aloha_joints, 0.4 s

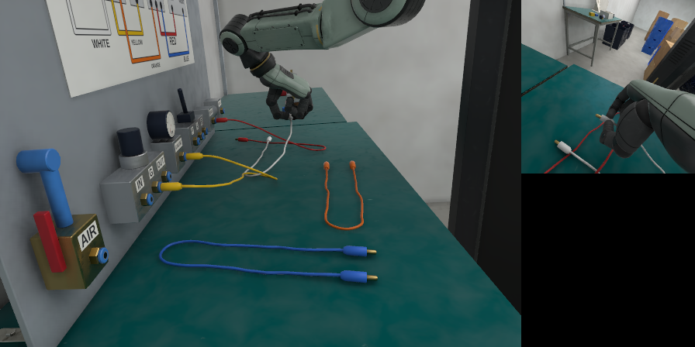R joints 82 22 68 -33 -106 143, 15 -512 70, -15 -26 -95, -72 69 -7, 0, tips 22 45 128, 25 67 131, 8 54 76, -13 52 67. Torso joints 779. Base. Camera 721 157 280, -62 -71 -34, -73 68 -8
[1.435, 0.386, 1.181, -0.575, -1.857, 2.498, 0.00, 0.022, 0.045, 0.128, 0.025, 0.067, 0.131, 0.008, 0.054, 0.076, -0.013, 0.052, 0.067, 0.779, 0.000, 0.000, 0.000]

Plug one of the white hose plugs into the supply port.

[1.305, 0.240, 1.395, -0.610, -1.869, 2.490, 0.00, 0.025, 0.060, 0.120, 0.029, 0.050, 0.121, 0.008, 0.054, 0.077, -0.013, 0.052, 0.067, 0.779, 0.000, 0.000, 0.001]
